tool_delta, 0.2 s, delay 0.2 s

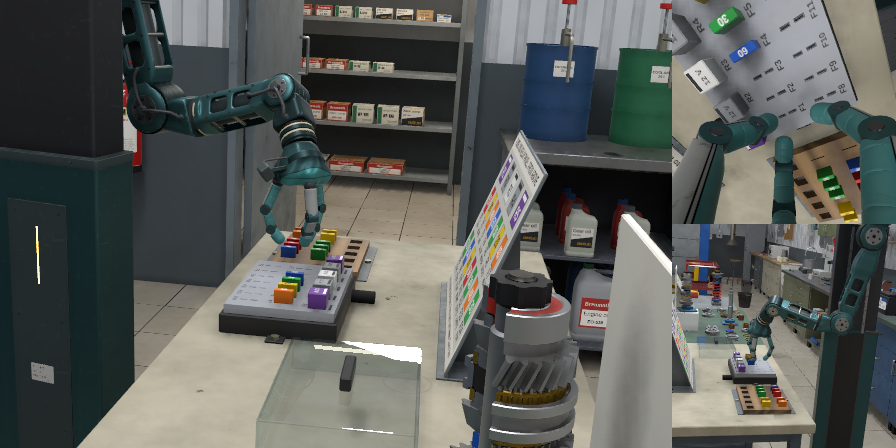R -40 373 1380, 4 100 -4, -39 6 92, 29, tips 0 -16 153, 32 18 153, -14 8 152. Base. Camera 480, 1 25 97, 100 -5 0

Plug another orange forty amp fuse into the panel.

R460597496497501501501i500500500m500500500 B500500500
